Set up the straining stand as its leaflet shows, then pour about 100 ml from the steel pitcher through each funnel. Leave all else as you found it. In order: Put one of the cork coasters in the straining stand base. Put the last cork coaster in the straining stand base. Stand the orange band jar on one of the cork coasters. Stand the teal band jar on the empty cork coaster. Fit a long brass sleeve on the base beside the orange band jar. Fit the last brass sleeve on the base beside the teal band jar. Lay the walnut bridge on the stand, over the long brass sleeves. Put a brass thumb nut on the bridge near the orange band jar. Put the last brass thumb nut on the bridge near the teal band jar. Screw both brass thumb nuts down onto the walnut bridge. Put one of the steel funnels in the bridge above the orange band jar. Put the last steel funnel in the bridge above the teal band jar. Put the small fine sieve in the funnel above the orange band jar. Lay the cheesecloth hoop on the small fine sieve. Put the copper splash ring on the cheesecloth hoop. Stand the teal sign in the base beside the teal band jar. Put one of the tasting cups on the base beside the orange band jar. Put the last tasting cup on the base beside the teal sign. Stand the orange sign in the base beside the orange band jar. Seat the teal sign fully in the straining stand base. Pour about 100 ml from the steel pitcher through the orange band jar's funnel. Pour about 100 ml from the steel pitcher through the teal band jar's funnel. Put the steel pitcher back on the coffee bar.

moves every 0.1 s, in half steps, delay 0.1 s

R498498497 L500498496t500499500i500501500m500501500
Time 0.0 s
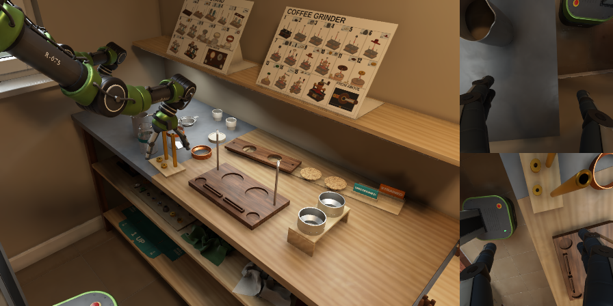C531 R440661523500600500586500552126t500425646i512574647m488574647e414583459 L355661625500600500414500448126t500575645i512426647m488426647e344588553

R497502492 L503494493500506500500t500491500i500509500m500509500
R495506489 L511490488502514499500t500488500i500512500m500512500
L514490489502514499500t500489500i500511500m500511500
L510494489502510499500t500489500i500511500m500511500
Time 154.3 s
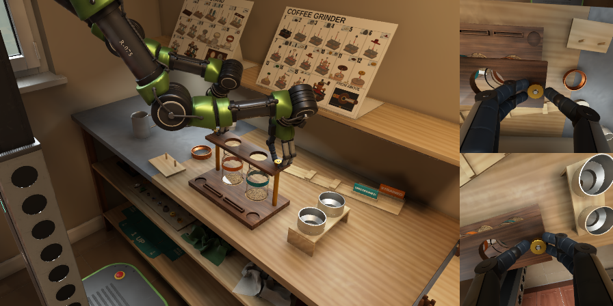C531 R534647485500600500554500416021t500481645i512518646m488521647e458590459 L484647537499600500434500575025t500521645i512480646m488479647e413564529

L496498500500500500500t500501501
L496498500
Rt500503501i500497501m500495500 Lt500496500i500504500m500505500
Lt500495500
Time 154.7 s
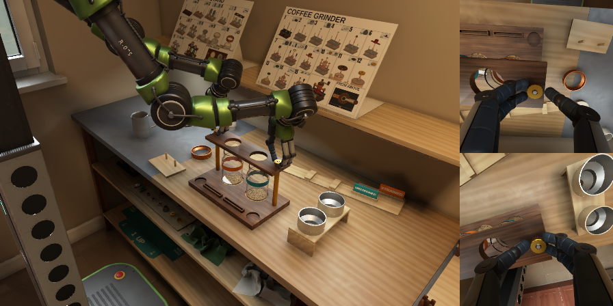C531 R534647485499600500554500416021t500481645i512518646m488521647e458589459 L484647537499600500434499575026t500522646i512479646m488479647e414563529

Rt500499500i500500501m500499500 Lt500495500i500504500m500505500
Rt500504498i500499499m500496498 Lt500498499i500501499m500501499
Rt500510496i500495498m500492497 Lt500493497i500505498m500505498
Rt500513494i500491496m500489496 Lt500489495i500509497m500509497
R497498499500518500500t500510496i500493497m500491497 L496498500499520498500t500488495i500510497m500510496
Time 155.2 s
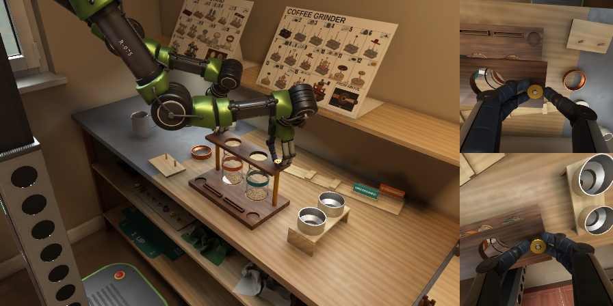C531 R534647485499600500554500416017t500483645i512516646m488519646e458590459 L484647537499600500434499575018t500518645i512482646m488483646e414563529

R497498499499554498500t500508497i500495498 L497498499499564498500t500488495i500510496m500511496
R499498498499588498500 L497498499499606498500i500510497
R499496498502608499500i500496499 L497496499502630499500m500509497
R499496498502614499500t500509497i500495499 L497496499502638499500
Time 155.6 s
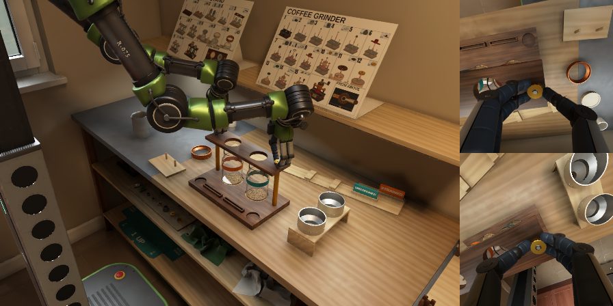C531 R535647485500600499523499403017t500484644i512515645m488519646e451593458 L484647537500600499469501595016t500517644i512483646m488485646e403575528

R498498497502616499500t500510497m500489497 L497498499502640499500
R496498498500616500500t500511496i500493498 L497498499502642499500
R496498498501616497500t500512495m500488496 L496496500501640497500
R496498498499616498500 L496496500501640497500
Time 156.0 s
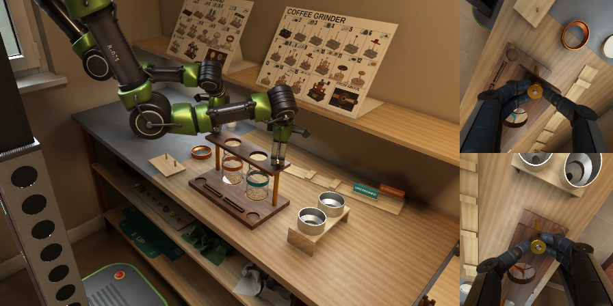C531 R535647485499600500455499411016t500484645i512515646m488519647e440596457 L485647537499600500550501587016t500517644i512483646m488485646e388586530

R496498498499614498500 L496496500501636497500
R497498499501598497500 L497496499501618497500
R497496499501564497500 L498496501500576496500
hold
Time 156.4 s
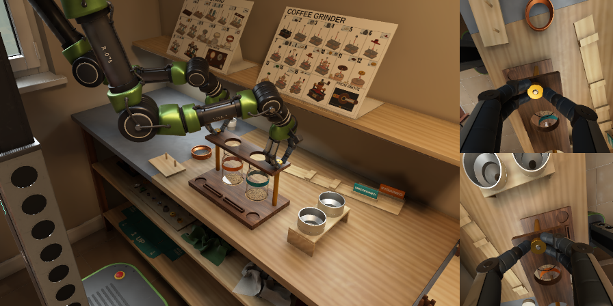C531 R535647484499600500411500455016t500484644i512515646m488519646e435598458 L485647537499600501596500528016t500518644i512484646m488485646e381590533

L497496502499510498500
hold
Rt500508497i500495498m500490497
R497496502499498498500t500504498i500498499m500494498 Lt500493497i500506498m500505498
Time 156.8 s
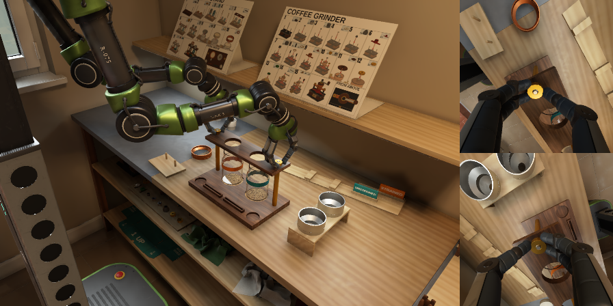C531 R535647484500600500408500462016t500484644i512515646m488520647e434598458 L485647537500600501598500519016t500517644i512483646m488485646e380590533

R497498502499494498500t500501500i500499500m500499500 L497496502498494501500t500499500i500501500m500501500
R497498502500480500500t500499500i500501500m500501500 L497498502498476501500t500501500i500499500m500499500
R497498502500448500500t500498500i500502500m500502500 L497498502498436501500t500502500i500497500m500498500
R495498503500418500500 L497498502500400500500i500498500
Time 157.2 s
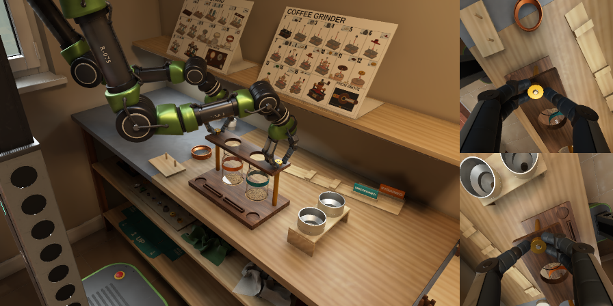C531 R535647484500600500413500451020t500482645i512517646m488521647e435598458 L484647537499600500595500533021t500520645i512482646m488483646e381590533

R495498503500396500500 L496498500500376500500
R497498502502390499500m500499500 L498498501502366499500
R498498501502386499500 L500498500502362499500
R497498502502386499500 L498496501502362499500
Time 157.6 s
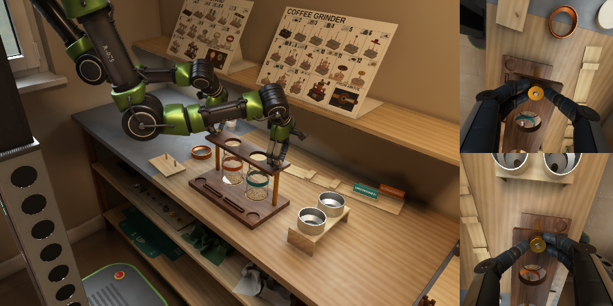C531 R535647485500600500459500409022t500481644i512519646m488521647e442596457 L484647537499600499545501589022t500521645i512481646m488481646e390585529

R498496504500386500500 L497496499503364501500t500499500
R496496505500386500500 L496496500503364501500
R497496502500386500500 L496496500501364502500i500499500m500499500
R494496502501398502500 L492496503501376502500
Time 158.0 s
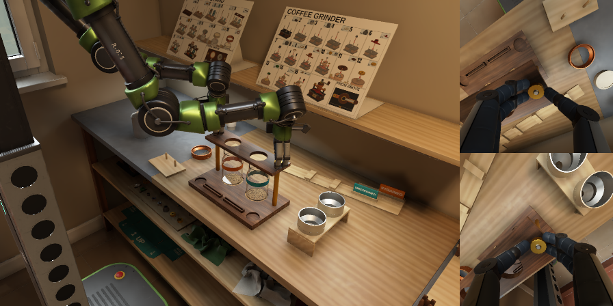C531 R535647485500600500527499404022t500481644i512518646m488521647e453592458 L484647537500600500466500594022t500521645i512481646m488482646e406572528

R496496500501432502500 L492494503501418502500
L492496503501460502500m500499500
L493496500500488500500
Lt500501500m500499500
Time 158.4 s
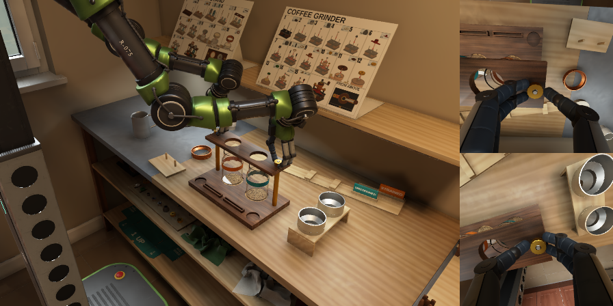C531 R534647485500600500554500416022t500481644i512518646m488521647e458590459 L484647537499600500434499575023t500520645i512480646m488481646e413563529

L494496499
Li500499500
Rt500499501m500498500 Lt500500501i500501500m500501500
Rt500503501i500496500m500495500 Lt500497500i500505500m500504500
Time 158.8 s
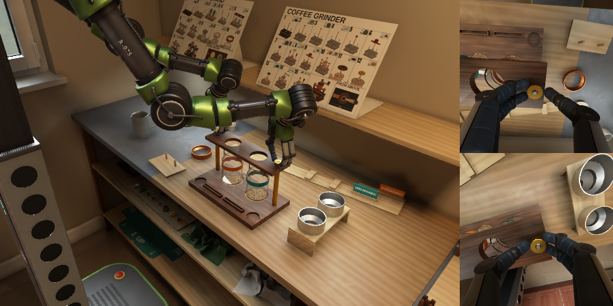C531 R534647485500600500554500416022t500481645i512518646m488521647e458590459 L484647537499600500434499575024t500521645i512480646m488480646e414563529

Rm500495500 Lt500496500
Rt500500499i500501500m500499499 L496498500t500496500i500504500m500504500
Rt500504498i500498499m500496498 Lt500497499i500502499m500502499
Rt500509496i500494498m500492497 Lt500492497i500506498m500506498
Rt500511496i500492497m500490497 L496498500500502500500t500487494i500510496m500509496
R498498501500528500500i500492497 L496498500499534498500
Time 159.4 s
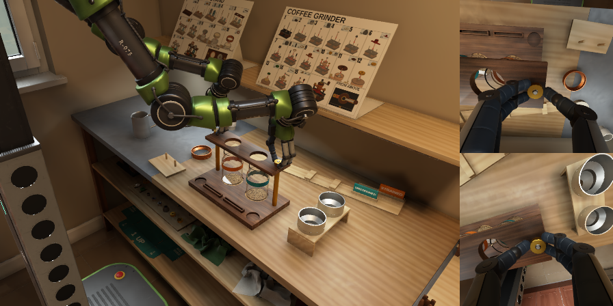C531 R534647485500600500554500416017t500483644i512516646m488519646e458590459 L484647537499600500434499575018t500518645i512483646m488483646e414563529

R498498501500566500500m500490497 L497498499499578498500t500488495i500511496m500510496
R499498498500598500500t500507498i500495499m500491498 L497496499499616498500m500509497
R497496499500612500500 L497496499502634499500
R499498498502614499500t500508497i500494498m500490497 L497496499502640499500
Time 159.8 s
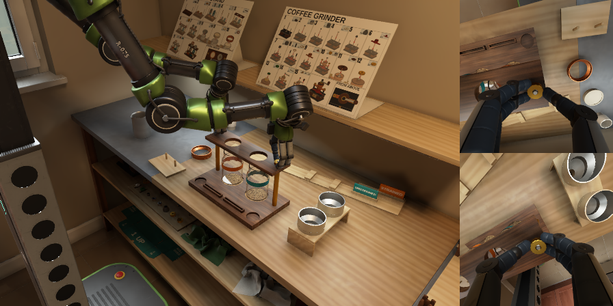C531 R535647485499600500517500402017t500483644i512515646m488519647e450593458 L484647537499600499475501597016t500517644i512484646m488484645e402576528

R499498498501616497500t500510496i500492497m500489496 L497496499502640499500
R496498498501616497500t500511496i500491497m500488496 L497496499502640499500
R496498498499616498500 L497496499501640497500
R496498498499614498500 L497496499501638497500
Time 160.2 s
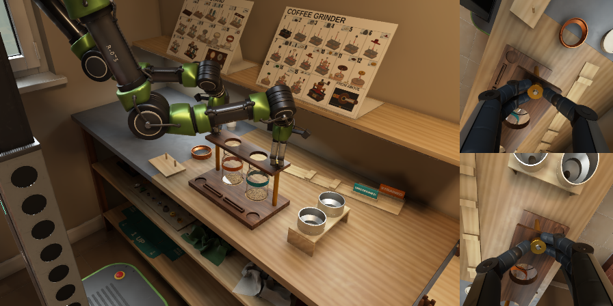C531 R535647485499600500458499409016t500483644i512515646m488519647e442596457 L485647537498600500546501589016t500518644i512484646m488484646e391584529

R496498498499612498500 L497496499499636498500
R497496499501588497500 L497496499500606496500
R498496501501552497500 L498496501500562496500
hold
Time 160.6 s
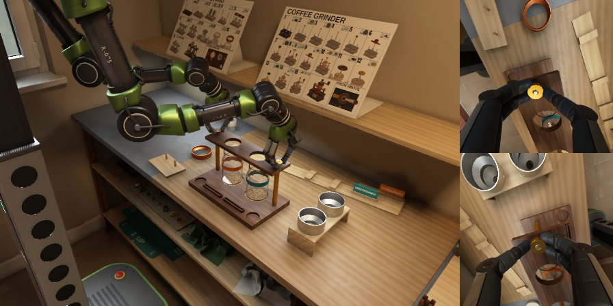C531 R535647484499600500410500457016t500484644i512515646m488518647e434598458 L485647537499600501597500525016t500518644i512484646m488484646e381590533

hold
hold
hold
hold
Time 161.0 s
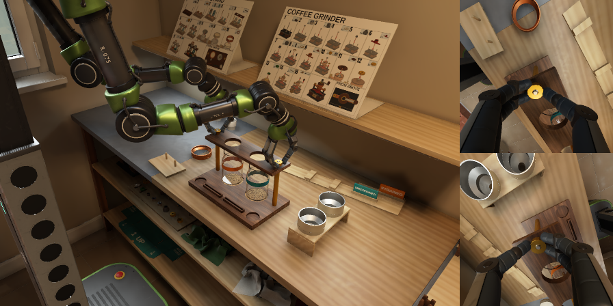C531 R535647484500600500408500462016t500484644i512515646m488518647e434598458 L485647537500600501598500520016t500518644i512484646m488484646e380590534

R498498501500496500500t500508497i500494497m500492497 L498496501500498500500t500491497i500507498m500506498
R497498502500486500500t500502499i500498499m500498499 L498496501500488500500t500497499i500502499m500502499
R497498502500456500500t500499500i500501500m500501500 L496496500500450500500t500501500i500499500m500499500
R497498502498424501500t500498500i500502500m500502500 L496498500498410501500t500502500i500498500m500498500
R497498502500400500500t500498500i500502500m500502500 L496498500500380500500
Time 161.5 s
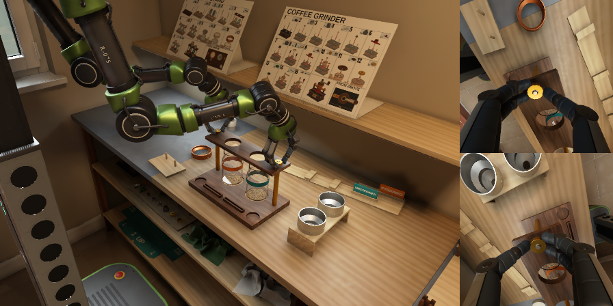C531 R535647484500600500414500449019t500482644i512517646m488520647e435598458 L485647537500600501593500536020t500519645i512483646m488482646e381590533

R497498502500390500500m500502500 L497498502500368500500
R498498504502388499500t500499500m500501500 L497498499502364499500
R498496504502386499500 L497498499502364499500
R498496504502386499500 L497498499503364501500t500499500
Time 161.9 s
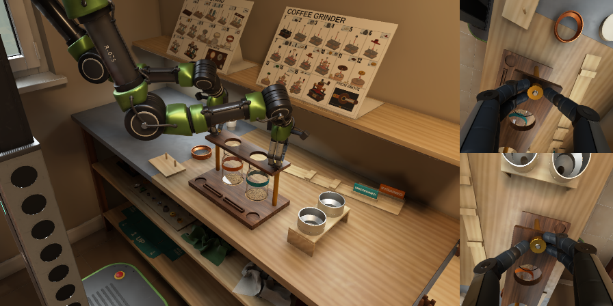C531 R535647485500600500470499405023t500480645i512519646m488521647e444595457 L484647537500600499532501595022t500520645i512482646m488481646e393583529

R497496502502386499500i500501500 L497496502503362501500
R495496503500386500500t500499500 L494496502501362502500
R494496502500390500500 L494496502501368502500
R494496502501420502500i500501500 L494496502501404502500
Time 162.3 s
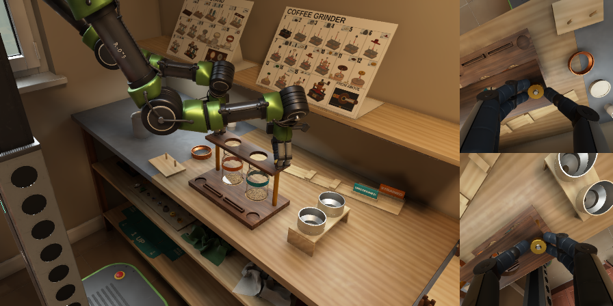C531 R535647485501600500537499407024t500480645i512520646m488522647e454591459 L484647537500600499452500588022t500520645i512482646m488481646e409569528

R496498500501458502500t500499501 L494494502
R496498500m500499500
hold
R496496500
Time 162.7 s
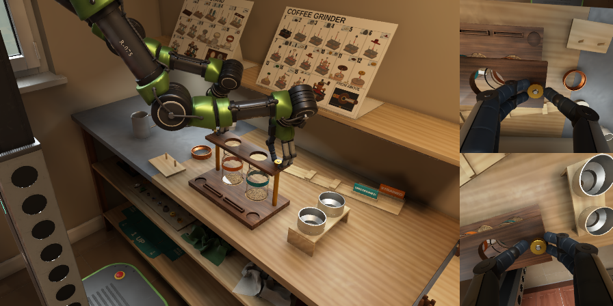C531 R534647485500600500554500416026t500479645i512520646m488522647e458590459 L484647537499600500434499575022t500520645i512481646m488481646e414563529

hold
L496498500
Rt500505500i500496500m500494500 Lt500497501i500504500m500504501
Rm500499500
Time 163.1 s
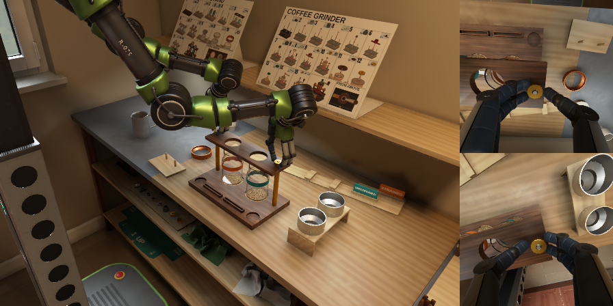C531 R534647485500600500554500416024t500480646i512520646m488521647e458590459 L484647537499600500434499575021t500519645i512482646m488481646e414563529

Rt500505500i500496501 Lt500502500i500499500m500504500
Rt500502499i500499500m500497499 Lt500496498i500503498m500502498
Rt500505498i500497499m500493498 Lt500491496i500507497m500506497
Rt500507496i500495497m500490497 Lt500490497
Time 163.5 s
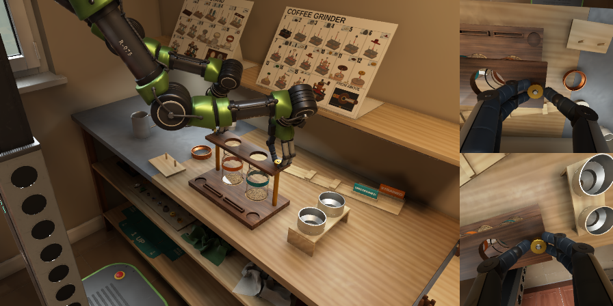C531 R534647485500600500554500416019t500483645i512517647m488521647e458590459 L484647537499600500434500576019t500518645i512483646m488483646e414563529

R497498499500518500500t500508497i500494498m500490497 L496498500499520498500t500492497
R497498499500554500500t500509497i500494498m500489497 L497498499499564498500m500506498
R499496498500588500500 L497498499499606498500i500507498
R499496498500608500500 L497496499502630499500t500491497i500508498m500507498
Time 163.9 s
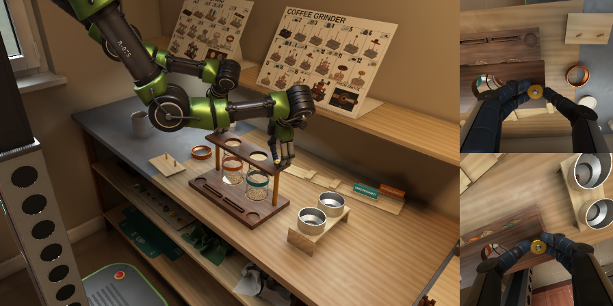C531 R535647485499600500530500405016t500484645i512515646m488519647e454591458 L484647537499600499460501592017t500518644i512483646m488483646e407571528

R499496498500614500500t500510496m500489496 L497496499502638499500t500489496i500509497m500508497
R498498497501616497500t500511496i500493498m500488496 L497498499502640499500t500488496i500509497m500509497
R496496498501616497500t500512495i500493497m500487495 L498498501502640499500
R496496498501616497500 L497496499501640497500
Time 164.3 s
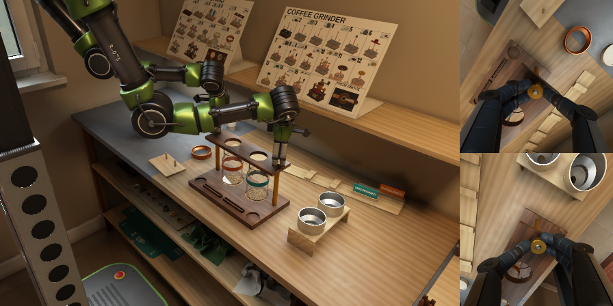C531 R535647485499600500463500407016t500484645i512515646m488519647e443596457 L485647537498600500541501591017t500517644i512484646m488484646e392584529

R496496498499616498500m500487496 L497496499501638497500
R496496498499614498500 L497496499499636498500
R496496498501598497500 L497496499500618496500
R497496499501564497500 L498496501500576496500
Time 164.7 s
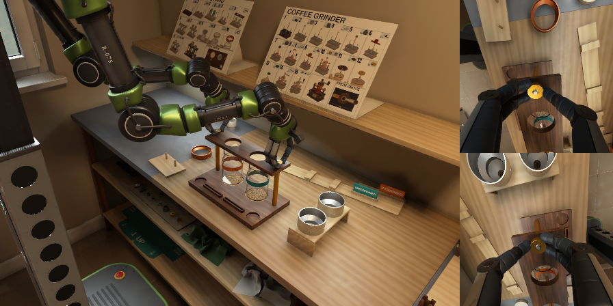C531 R535647484499600500413499450016t500484645i512515645m488519647e435598458 L485647537499600501594501534017t500517645i512484646m488484646e382590533

hold
L498496501499510498500
hold
Rt500509497i500496499m500490497
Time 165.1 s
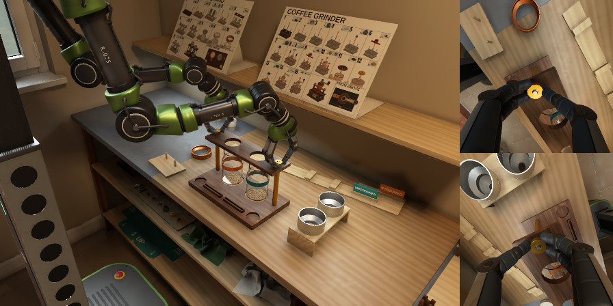C531 R535647484500600500408500462016t500484645i512515645m488519647e434598458 L485647537500600501598500519016t500517645i512484646m488484646e380590533

Rt500508497
Rt500505498i500498499m500494498 Lt500493497i500506498m500505498
R497496502500496500500t500501500i500499500m500499500 L496496500500496500500t500499500i500501500m500501500
R497496502500480500500t500499500i500501500m500501500 L496498500500476500500t500501500i500499500m500499500
R495498503500446500500t500498500i500502500m500502500 L496498500498438501500t500502500i500498500m500498500
R495498503500416500500t500498499i500502499 L496498500498400501500
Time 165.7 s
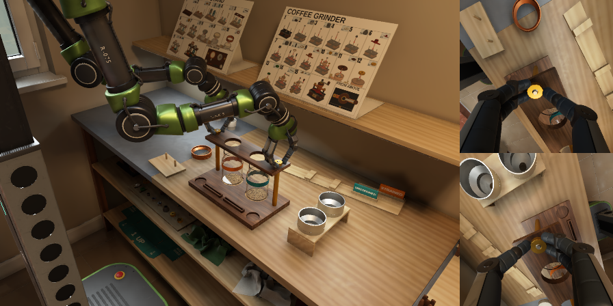C531 R535647484500600500410500456019t500483645i512517646m488521647e435598458 L485647537500600501596500527020t500519645i512483646m488482647e381590533

R497498502500396500500 L496498500500376500500
R497498502502390499500t500499500 L498498501502366499500i500499500
R498498501502386499500 L498498501502364499500
R497498502502386499500 L498498501502362499500
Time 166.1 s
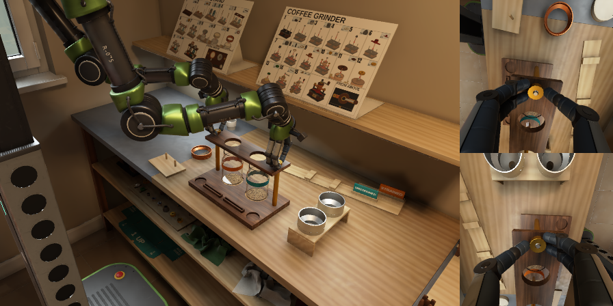C531 R535647485500600500452499413023t500481644i512519646m488522647e442596457 L484647537499600499554501584022t500520645i512481646m488481646e390585529

R497496502500386500500 L496496500503362501500i500499500m500499500
R495496503500386500500t500499500i500501500 L496496500503362501500t500501500
R495496503500386500500i500501501 L496496500501364502500
R495496503501398502500t500498501i500502501m500499500 L494496502501378502500
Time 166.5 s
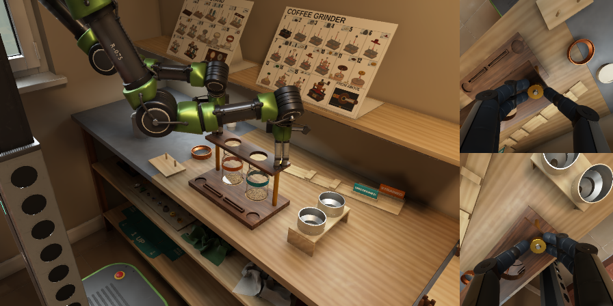C531 R534647485500600499518499402024t500480645i512519645m488522647e453592458 L484647537500600500475500597023t500521645i512480646m488480646e406572528

R497496502501432502500 L492494503501418502500
hold
Rm500499499 Li500499500
Lt500501500
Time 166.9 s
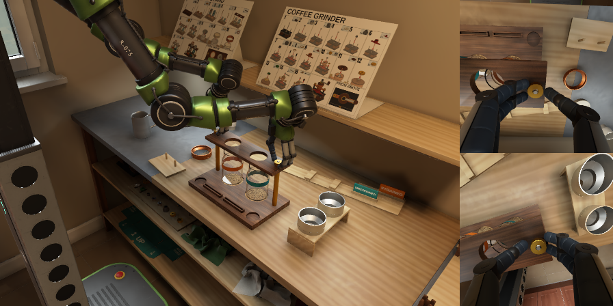C531 R535647485500600500554500416026t500478646i512520646m488521647e458590459 L484647537499600500434499575024t500521645i512480646m488480646e413564529

Lt500501501m500499500
hold
Rt500502500i500499501 Li500501500m500501500
Rt500506500i500496500m500501500 L497498499t500495500i500505500m500505500
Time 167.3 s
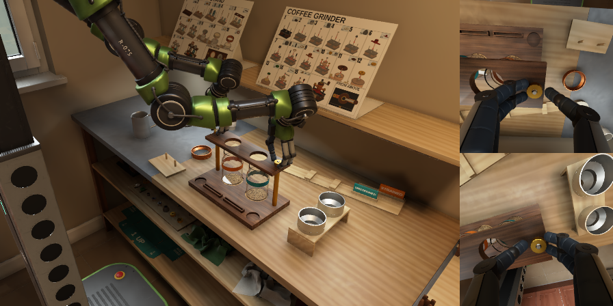C531 R534647485500600500554500416026t500478646i512521646m488521646e458589459 L484647537499600500434499575026t500522646i512479646m488479647e413564529

Ri500495500m500501500
Rt500502500i500499500m500499500 Lt500495500i500505500m500505500
Rt500508497i500494498m500492498 Lt500495498i500504499m500504499
Rt500515493i500488496m500486496 Lt500486494i500510496m500510496
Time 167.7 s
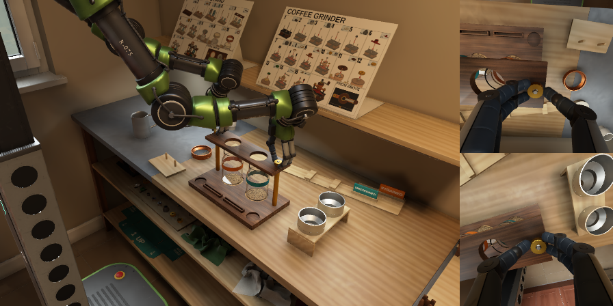C531 R534647485500600500554500416019t500483646i512517646m488521646e458590459 L484647537499600500434500575019t500518646i512483647m488483647e414563529

Rt500513494i500490496m500488496 Lt500479489i500516493m500516493
Rt500513494i500491496m500487496 Lt500479490i500516493m500516493
Rt500514494i500491496m500486496 Lt500479490i500517493m500517493
R496496498500518500500 L496496498500520500500
